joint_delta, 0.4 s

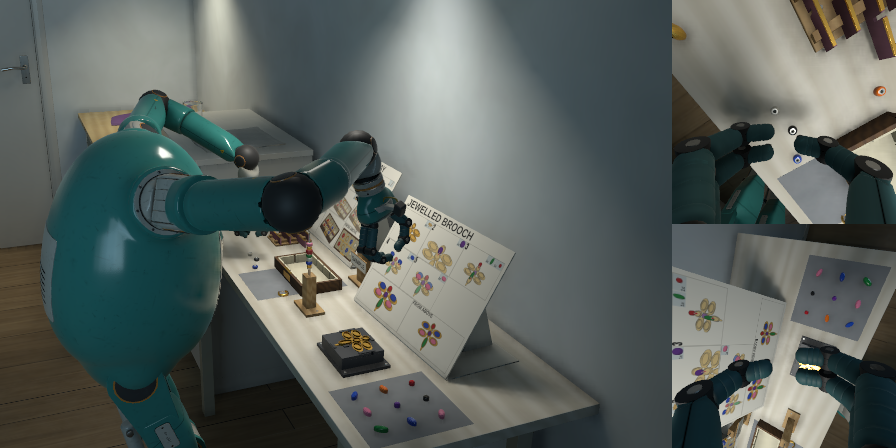R joints 83 95 -61 125 -90 83 34, 420 -336 269, 33 -7 -94, -90 -32 -29, 22, tips 0 -20 130, 12 19 131, -12 19 130. L joints 59 94 -71 124 -99 65 13, 344 373 67, 6 2 -100, 82 -57 4, 19, tips 0 18 129, 12 -17 130, -12 -17 131. Torso joints 484. Base. Camera -249 -1582 846, 38 86 -34, 92 -39 2

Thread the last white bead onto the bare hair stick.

R501501501501501501500501t500500500i500499500m500500500 L499490459441529473444499t500500500i500500500m500500500 B500500500
